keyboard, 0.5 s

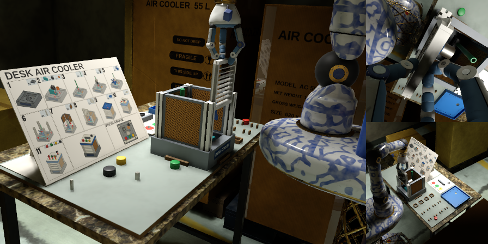R 123 119 935, 6 100 -7, -84 9 53, 10, tips 0 -21 146, 9 5 143, -5 5 144. Base. Camera 437, 2 32 95, 100 -6 0

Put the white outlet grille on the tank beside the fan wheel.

> d1 f83 s1 k1 e1 x10
